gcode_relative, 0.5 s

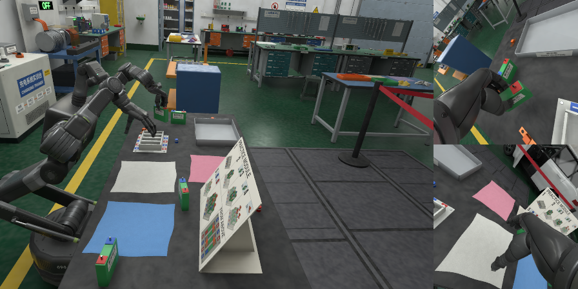R 447 -233 1005, 0 0 -100, 100 0 0, 96, tips 15 -12 123, 21 106 124, 4 106 125, -13 107 122, -28 104 102. L 479 278 945, 0 0 -100, -67 -74 0, 21, tips 16 -29 124, 20 -65 125, 4 -64 125, -12 -63 121, -27 -60 109. Base. Camera 674 -1367 1513, 9 90 -44, 100 -6 8

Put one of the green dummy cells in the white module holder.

T2 G91 G1 X-5.5 Y-20.3 Z2.3 A0.2 B0.3 C-19.6 S6.0
